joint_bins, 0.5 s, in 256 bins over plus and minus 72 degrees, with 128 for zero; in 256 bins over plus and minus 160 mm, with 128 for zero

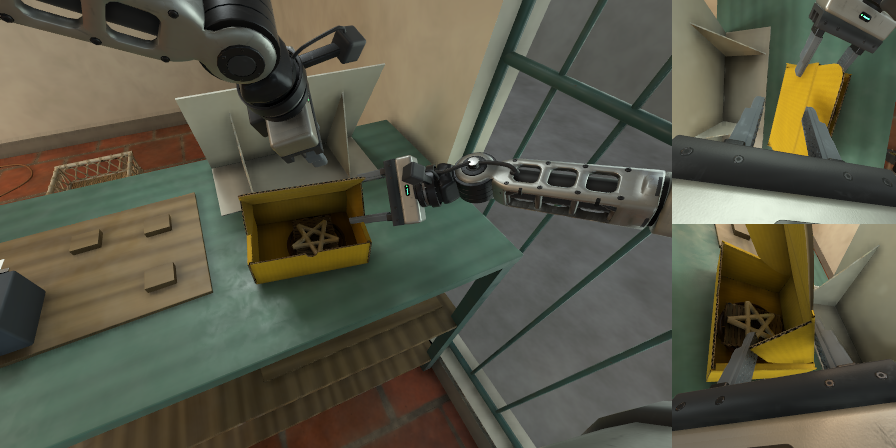R joints 60 59 -85 98 -43 23 57, 498 -131 946, 39 82 -43, 74 1 67, 61. L joints 124 10 -120 100 91 -41 1, 487 -63 1086, 46 -33 -83, -88 -4 -48, 45. Torso joints 460. Base. Head -12 49. Camera 116 -16 1330, 65 -14 -75, -21 -98 0

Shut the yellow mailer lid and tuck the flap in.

128 128 128 128 128 128 128 118 126 124 131 123 133 125 117 105 128 128 128 128 128 128
